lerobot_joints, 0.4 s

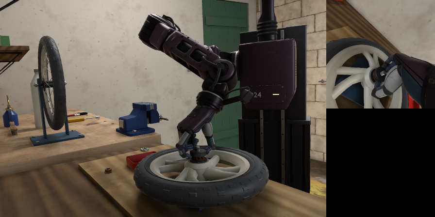R joints 115 24 -128 114 67 -75 126, 502 -96 91, 0 1 -100, 85 -53 -1, 25, tips 13 14 91, 13 65 91, 5 37 63, -8 33 54, -18 33 49. Torso joints 636. Base. Camera 1036 119 278, -87 -48 -12, -48 88 -6
{"j1.pos": 115.4, "j2.pos": 24.2, "j3.pos": -128.0, "j4.pos": 114.1, "j5.pos": 67.4, "j6.pos": -74.7, "j7.pos": 125.6, "grip.pos": 30, "thumb_x.pos": 12.7, "thumb_y.pos": 13.7, "thumb_z.pos": 90.6, "index_x.pos": 13.3, "index_y.pos": 64.8, "index_z.pos": 91.2, "middle_x.pos": 5.5, "middle_y.pos": 36.8, "middle_z.pos": 63.3, "ring_x.pos": -8.0, "ring_y.pos": 33.5, "ring_z.pos": 54.2, "little_x.pos": -18.1, "little_y.pos": 32.5, "little_z.pos": 49.3, "t1.pos": 635.8, "forward.pos": 0.0, "left.pos": 0.0, "turn_left.pos": 0.0}

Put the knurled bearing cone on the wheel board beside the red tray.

{"j1.pos": 118.9, "j2.pos": 5.7, "j3.pos": -138.3, "j4.pos": 93.4, "j5.pos": 103.4, "j6.pos": -81.0, "j7.pos": 151.7, "grip.pos": 30, "thumb_x.pos": 12.6, "thumb_y.pos": 12.9, "thumb_z.pos": 90.6, "index_x.pos": 12.9, "index_y.pos": 64.8, "index_z.pos": 91.1, "middle_x.pos": 5.7, "middle_y.pos": 35.9, "middle_z.pos": 61.0, "ring_x.pos": -8.0, "ring_y.pos": 33.5, "ring_z.pos": 53.9, "little_x.pos": -18.0, "little_y.pos": 32.5, "little_z.pos": 49.3, "t1.pos": 635.7, "forward.pos": 0.1, "left.pos": -0.1, "turn_left.pos": 0.0}
